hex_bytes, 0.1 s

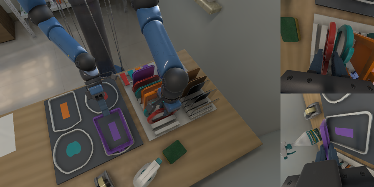R -150 601 244, 32 61 -72, -26 79 56, 11. L 103 596 254, 0 100 0, -41 0 91, 26. Base. Camera 741, 0 87 49, 100 0 0

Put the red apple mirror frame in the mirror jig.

8008008008008008008CC7FD7FB7FB800800800FF1800800800
